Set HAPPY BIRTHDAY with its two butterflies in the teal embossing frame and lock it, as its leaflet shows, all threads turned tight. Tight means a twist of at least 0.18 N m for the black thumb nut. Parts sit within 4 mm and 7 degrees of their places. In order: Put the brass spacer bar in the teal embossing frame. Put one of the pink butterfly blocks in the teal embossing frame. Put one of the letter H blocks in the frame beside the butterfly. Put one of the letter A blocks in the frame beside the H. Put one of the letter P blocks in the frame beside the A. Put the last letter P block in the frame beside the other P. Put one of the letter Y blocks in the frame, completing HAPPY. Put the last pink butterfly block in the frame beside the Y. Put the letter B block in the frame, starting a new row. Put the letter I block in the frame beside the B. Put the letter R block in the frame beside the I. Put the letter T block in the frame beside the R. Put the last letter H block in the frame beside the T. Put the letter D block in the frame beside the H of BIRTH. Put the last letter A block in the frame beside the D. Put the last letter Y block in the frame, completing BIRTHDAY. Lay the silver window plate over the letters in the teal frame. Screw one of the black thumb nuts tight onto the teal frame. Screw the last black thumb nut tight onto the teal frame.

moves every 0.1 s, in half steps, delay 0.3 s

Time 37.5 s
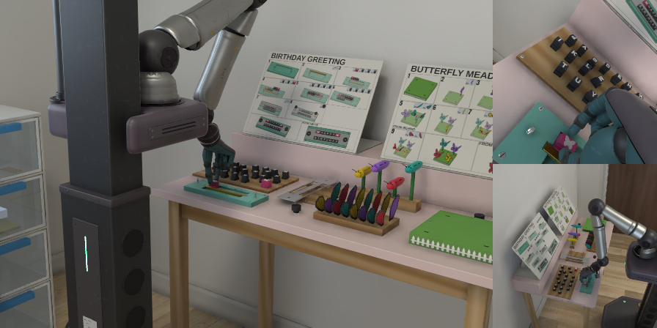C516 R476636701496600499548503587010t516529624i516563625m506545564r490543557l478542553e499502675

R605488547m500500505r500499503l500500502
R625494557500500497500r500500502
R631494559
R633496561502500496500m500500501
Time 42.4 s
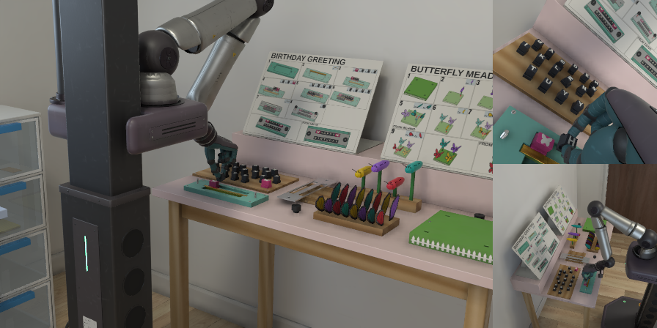C516 R480631698509599512561485578002t515535624i516559625m507545563r490542556l478542551e503507675

R502522496501500502500
R502526496
R502524496
R500518497
R499512498
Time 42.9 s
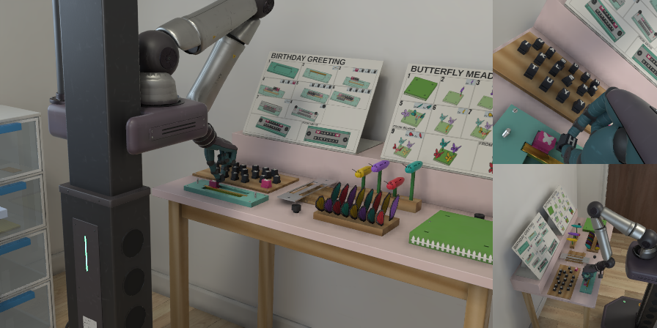C516 R480633697509599512561485578002t515535624i516559625m507545563r490542556l478542551e503509676

R498508497
R496504495
R498504497495500504500
R500506503489500508500
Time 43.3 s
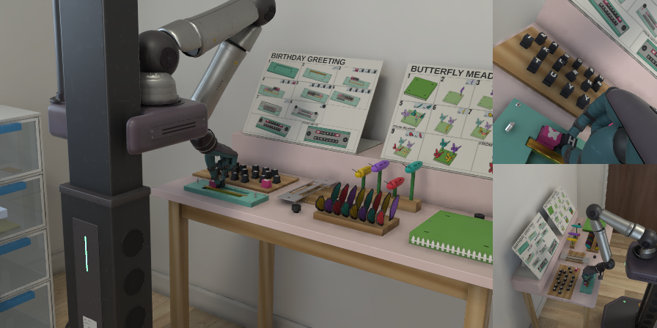C516 R481636697508599512561485578002t515535624i516559625m507545563r490542556l478542551e504513677

R502508506484500512500
R503508508484500512500
R504504505489500508500
hold
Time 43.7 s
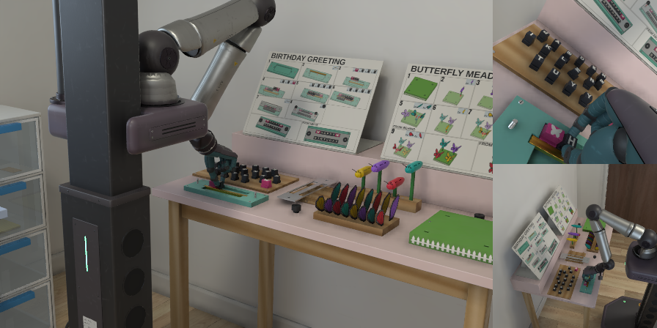C516 R480637697508599511561486578002t515535624i516559625m507545563r490542556l478542551e504513677

hold
hold
hold
R499502498t501505499i501495499
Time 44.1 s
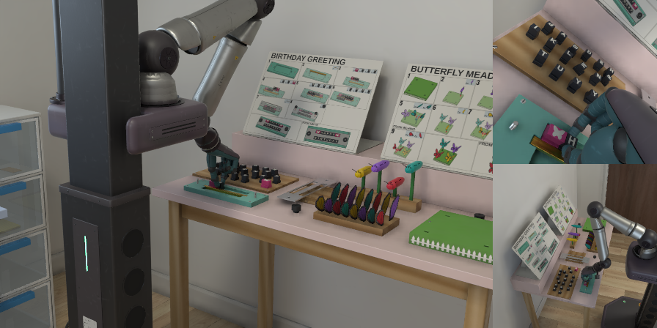C516 R480638698501600503562497579002t515535624i516559625m507545563r490542556l478542551e503509675

R497502500t500501500i500500501
R497500500t500498500i500502500
R499498498t500496500i499504500
R499492498i500503499
R499484496m500500501
R500472497t501498500i500501500m500501503r500498503l500499501
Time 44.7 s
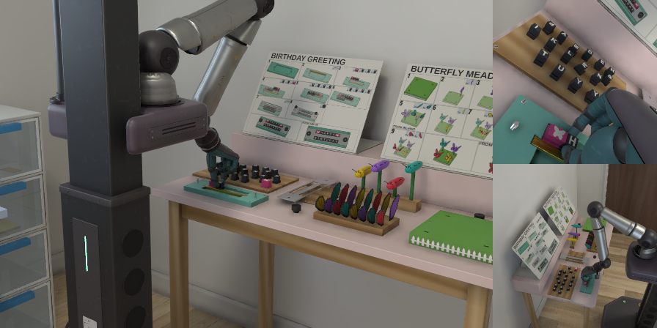C516 R480638698501600503562497579004t514534624i516560626m507545563r490542556l478542551e503509675

R500464500t501499500m500498506r500498506l501498505
R504462515m499498508r500499505l500498504
R507466537l501498504e483456488
R515478571m500501503r500500502l501499504e477464500
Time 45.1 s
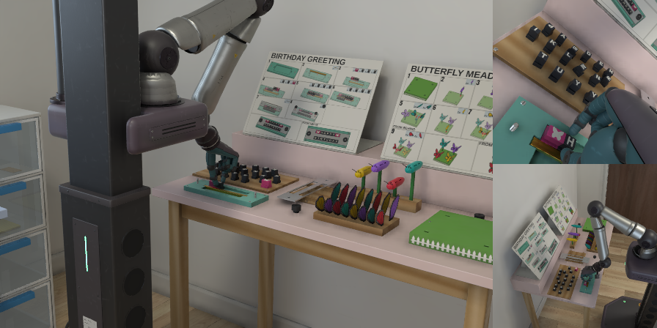C516 R480637698501600503562497579009t514530624i516563625m507545563r490542556l478542551e502507675

R521486602498502501500m500500502r500500502l501500504e470474510
R524494619m500500502r500500502
R526494628m500500502r500500502
R526494628r500500502
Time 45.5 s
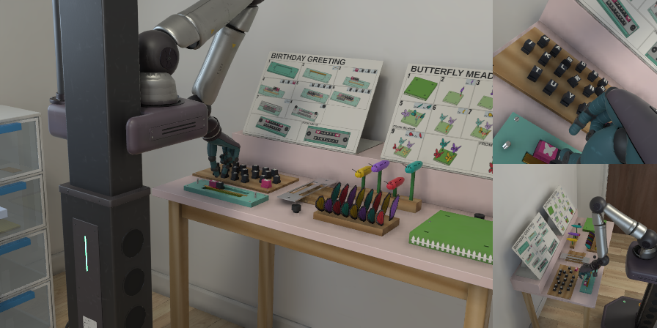C516 R481631703501600503562497579009t515530624i515564625m506544571r490540562l479539557e500499673

R527494630500500500500m500500501r500500502
R527494630498500501500
R526496625e454516542
R520494604e459516535
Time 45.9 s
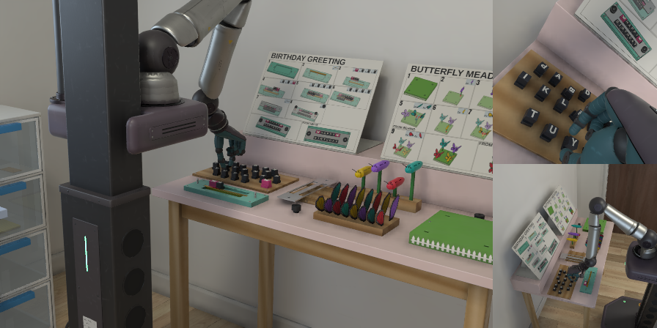C516 R485631721501600501562498578009t515530624i515564625m506544573r490540565l479539559e493497677

R515496576e470516527
R508496544e482510516
Re493506508
hold
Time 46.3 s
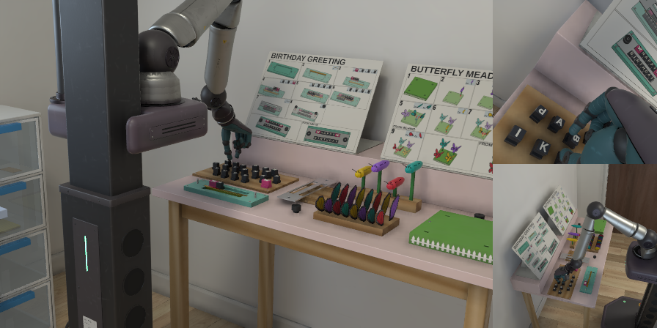C516 R490630745500600500562500578009t515530624i515564625m506543574r490540566l479539559e485499684

hold
hold
hold
hold
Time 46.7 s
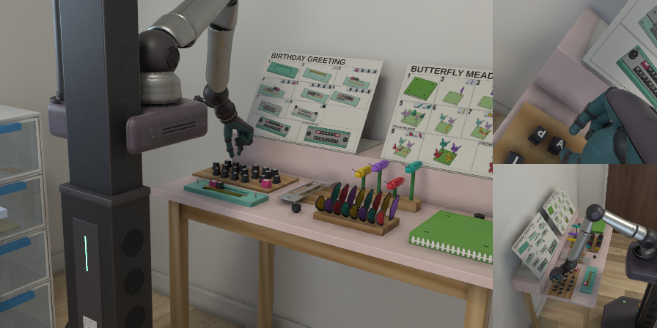C516 R491630751500600500562500578009t515530624i515564625m506543574r490540566l479539559e483500686

R501498494
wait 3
R503506500500502500500
R502516503
R502526503
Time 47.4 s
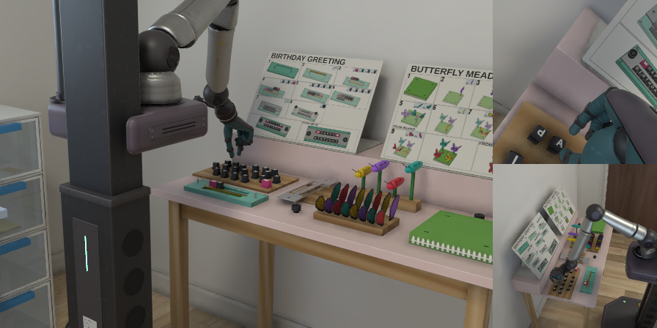C516 R491630750500600501562499578009t515530624i515564625m506543574r490540566l479539559e483500686

R501530502
R502528499
R500524497t500504500i500496500
R500518497
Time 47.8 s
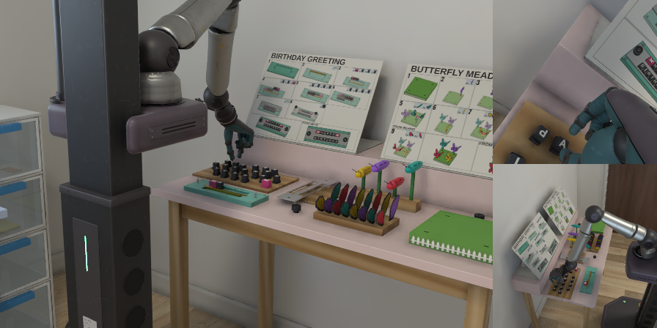C516 R491632751500600500563500578009t515530624i515564625m506543574r490540566l479539559e483502687

R500512497i500496500
Rt500503500i501496500
Rt500501500i500501500
R500500497t500503499i500497499r500500499
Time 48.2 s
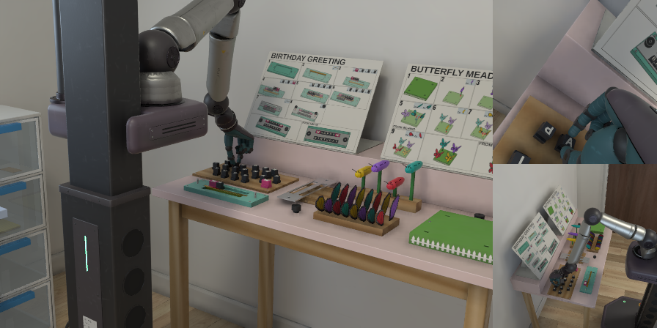C516 R491637751500600500563500578005t515532624i516561625m506543574r490540566l479539559e484506688

Rt501507498i501493498m500500497r500500497l500500498
Rt501510497i502489496
Rm500500497r500500497l501500497
R500494497i501490497m500500497r500500497
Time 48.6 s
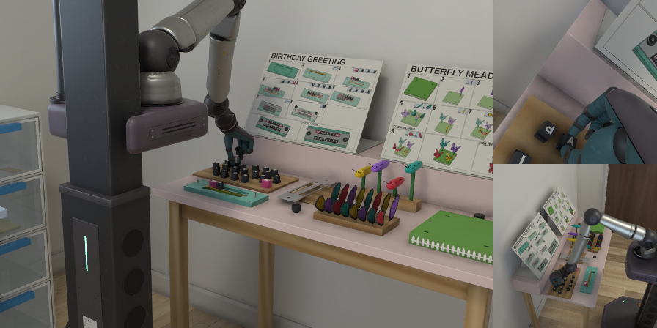C516 R491637751500600500563499578003t515534624i516560625m506544574r490540566l479539559e485507689

R500488497t501510497m500500497l501501498
R502476499m500500497r500500497l500500498
R499466498m500500497l500500498
R498460487m500500497r500501497l500500498
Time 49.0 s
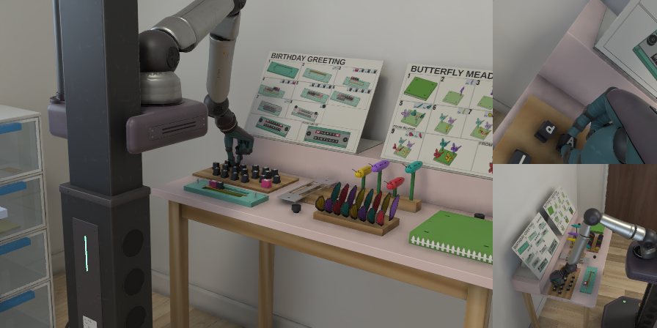C516 R491637751500600500563500578002t515534624i516559625m506544570r490540562l479539556e485507689

R496462468502500499500
R494472435503500498500m500500497r500501498l500501498
R489486398505498494500e545478459
R483498370506498495500e558488454
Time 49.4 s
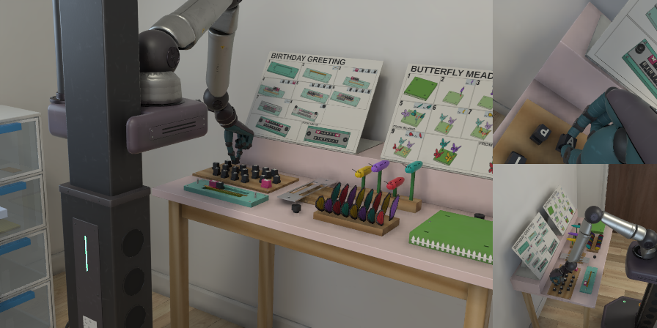C516 R491632750500600501563499578002t515534624i516558625m507544566r490541559l479540553e483503687

R480502356508498494500m500501499r500501499l500501499e561498455
R479504351509498496500e556506461
R479504351508498494500e552516466
R478504357508500494500r499501499
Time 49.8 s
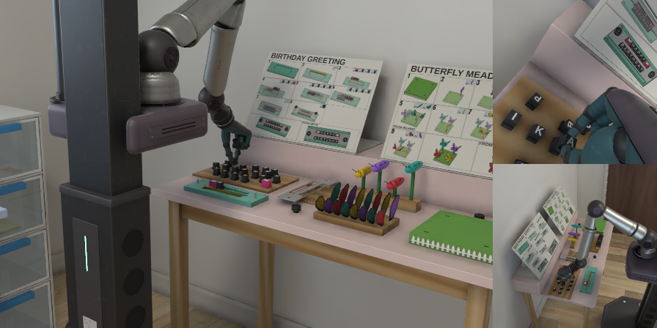C516 R489630734503600503562495578002t515534624i516558625m507544564r490541557l478541552e489498681

R480504363508500494500
R483504380506500495500
R488504407
R492502439503500498500
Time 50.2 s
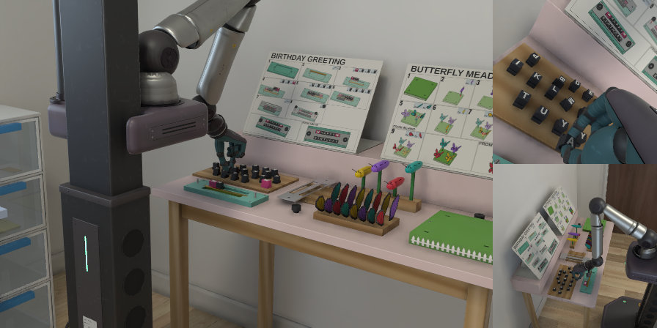C516 R486631710507599508562489578002t515534624i516558625m507545563r490542556l478541551e498500675

hold
hold
R499500496
hold
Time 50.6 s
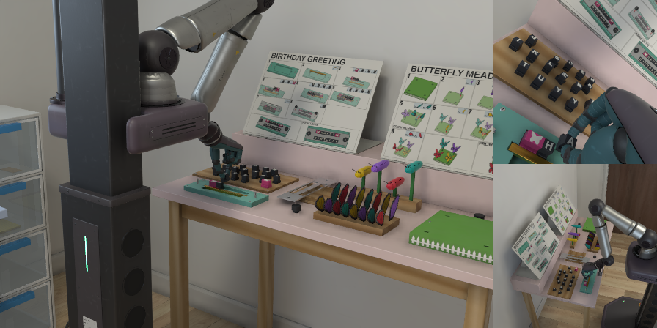C516 R484631696509599511561486578002t515534624i516558625m507545563r489543556l478542551e503505673

hold
R502510496500496503500
R502520496500494503500
R504526495500494503500
R500524497
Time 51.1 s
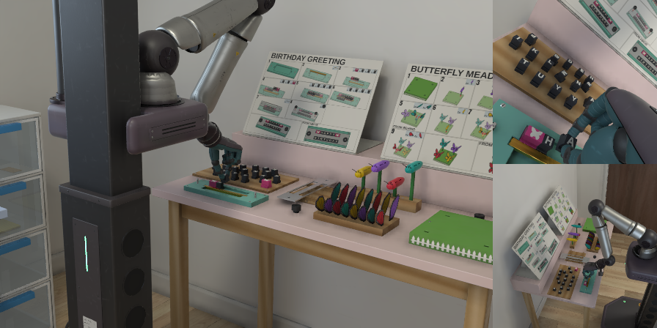C516 R484631695509599511561485578002t515534624i516558625m507545563r489543556l478542551e503506674

R500518497
R500512497
R498508497
hold
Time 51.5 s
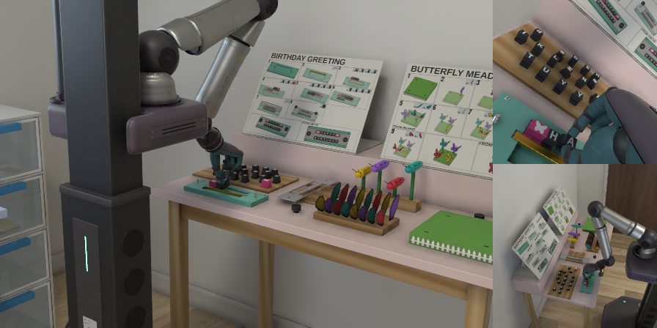C516 R484635695507599511559487580002t515534624i516558625m507545563r489543556l478542551e505509674

R497504500495500504500
R500504503489500508500
R502508506484500512500
R502508506484500512500
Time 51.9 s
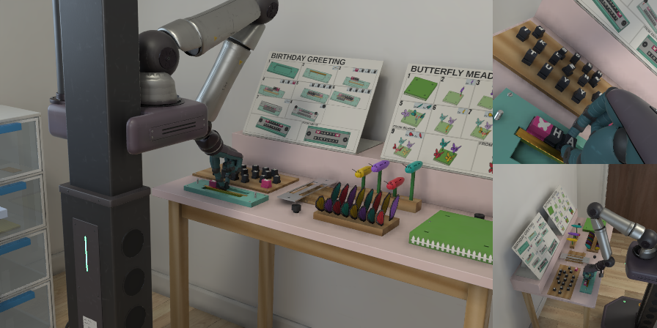C516 R484637694507599511559487580002t515534624i516558625m507545563r489543556l478542551e506512674

R502506503489500508500
hold
hold
hold
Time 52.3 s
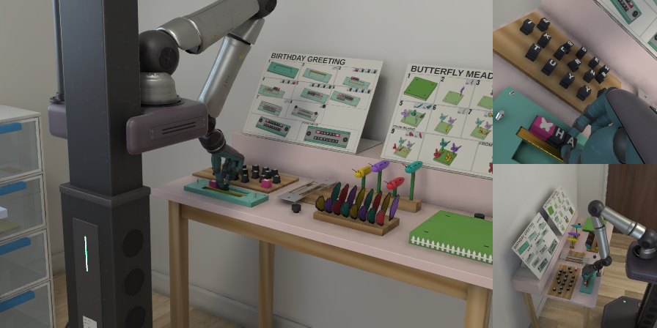C516 R484638695501600503560497580002t515534624i516558625m507545563r489543556l478542551e504508674

hold
R499502498t501505499i501495499
R497502500t500501500i500499500
Rt500498500i500502500
R496500498t500496500i499504500
R498492497
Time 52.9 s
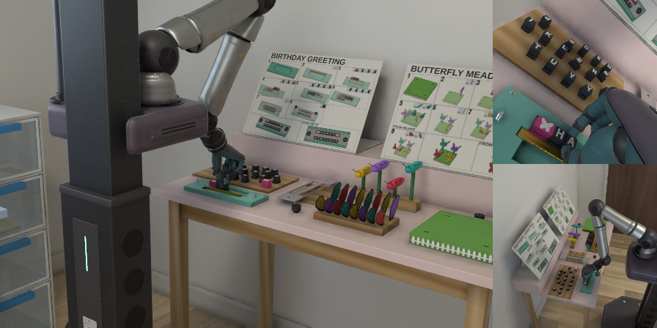C516 R484638695500600501560499580002t515534624i516559625m507545563r489543556l478542551e504506673

R498484497
R500472497i500502500m500500502r500499502l500499501
R500464500m500501504r501497503l501497503e496462481
R501462514m500500505r500498506l501498505e488458484
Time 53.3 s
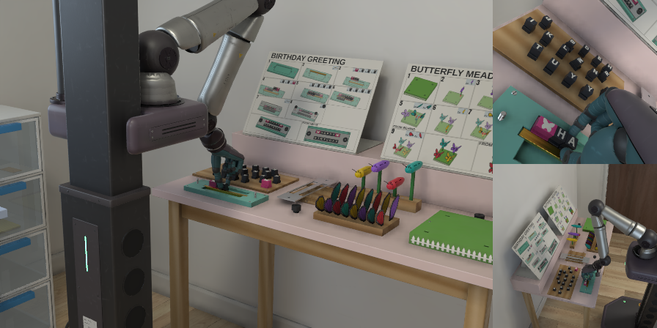C516 R484638695500600501560499580008t515531624i515562625m507545563r489543556l478542551e504506673

R501468534501502502500m499498507r500499504l501499503e478460494
R500478567500504500500m499498506r500500503l500500502e462466513
R502488596500508500500m500499504r500500502l500500502
R500494614500508500500m500500502r500500502
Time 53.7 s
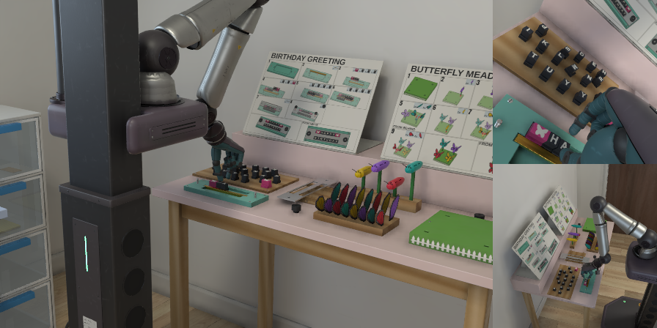C516 R484632696500600501560499580010t515530624i515564626m507545568r490540561l479539555e502501671

R501496622500510500500m500500502r500500502l501500502
R502496623500510500500r500500502l501500502
R502494623500510500500r500500502
R502494623500508500500r500500502l500500501
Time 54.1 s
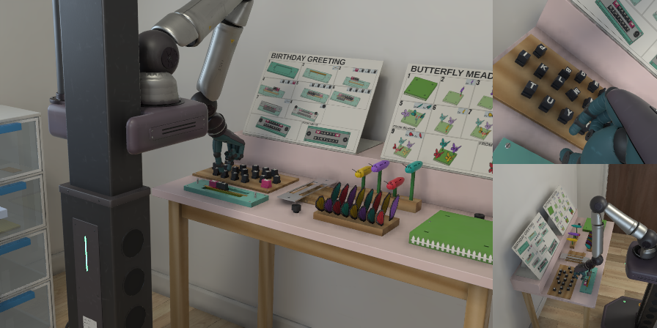C516 R484631712500600501563499578009t515530624i515564626m506543573r490540563l478539557e496496675

R499496623500508500500e445516543
R501496622500508500500e449524543
R501496619500510500500e453528540
R501496599
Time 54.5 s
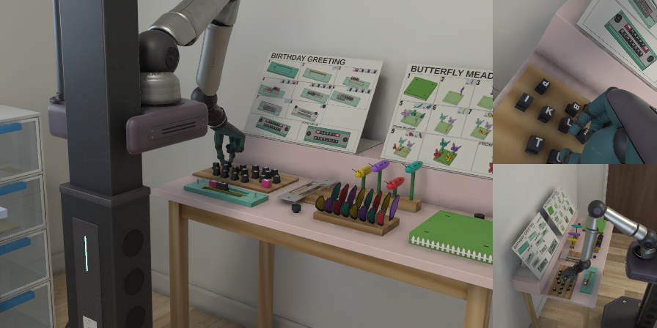C516 R484630733500600501567500574009t515530624i515564626m506543574r490540566l479539559e486496682

R499496573500506500500
R500496540
hold
hold
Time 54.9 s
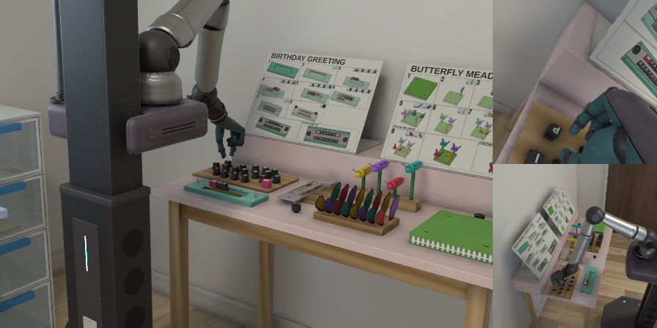C516 R485630752500600500570500571009t515530624i515564626m506543574r490540566l479539559e478500689

hold
hold
R502514499502500499500
R502528499
R500536500502502499500
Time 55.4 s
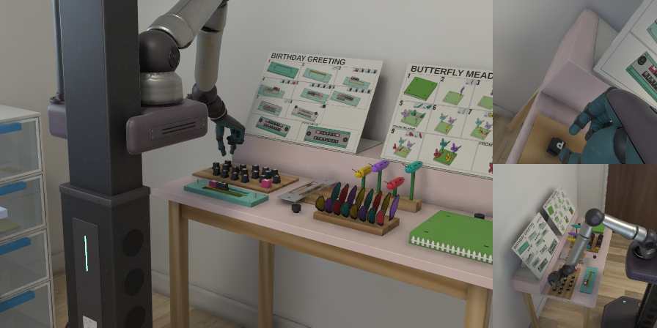C516 R484630756500600500571500570009t515530624i515564626m506543574r490540566l479539559e476502690

R500534500t500504500i500495500
R500524500
R500518497i501494500
Rt500503500i501494500
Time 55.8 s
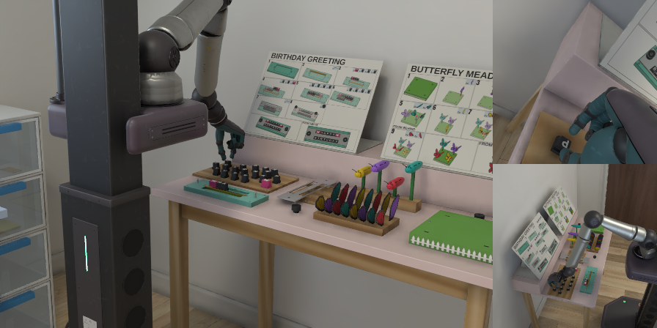C516 R485634756500600501571499570009t515530624i515564626m506543574r490540566l479539559e476505692

R500504497t500501500i500497499
Rt501506498i501494497m500500498r500500498l500500499
Rt501511497i501491496m500500497r500500497l501500497
Rt501511496i502490496m500500497r500500497
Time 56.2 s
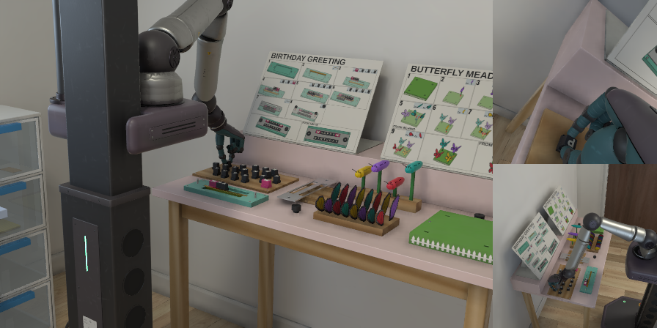C516 R485637756501600501572499570003t515533624i516559626m506543574r490540566l479539559e476508693

Rm500500497r500500497l501501497
R500496497t501510497m500500497r500500497
R500488497i501490497m500500497r500500497l500500498
R500476497m500500497r500500497l500500498
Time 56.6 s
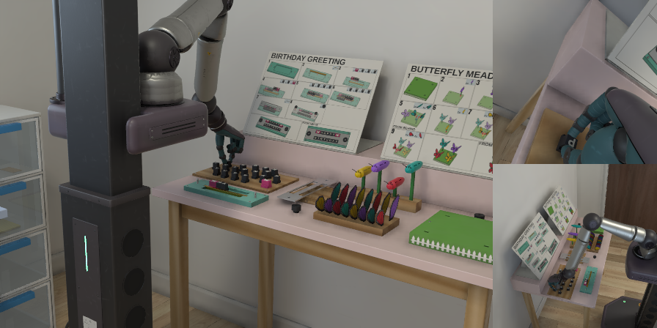C516 R484638756501600501572499570002t515534624i516558625m506543572r490540563l479539557e476508693

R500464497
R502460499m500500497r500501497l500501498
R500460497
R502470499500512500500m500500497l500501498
